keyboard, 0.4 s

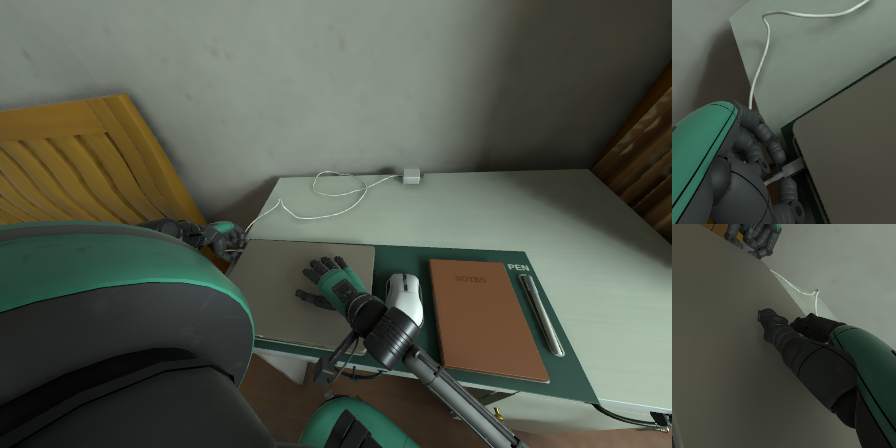R -82 472 243, -22 91 35, -53 -41 74, 24, tips 68 88 86, 31 123 114, 5 132 120, -20 123 115, -44 104 100. L -340 461 389, 8 100 -2, -17 -1 -99, 6, tips 18 -32 107, 18 -62 108, 7 -43 74, -10 -40 66, -21 -39 60. Base. Head 39 35. Camera 1213, -10 70 70, 99 14 0

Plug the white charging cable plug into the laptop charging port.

R> x15 L> a9 f2 w2
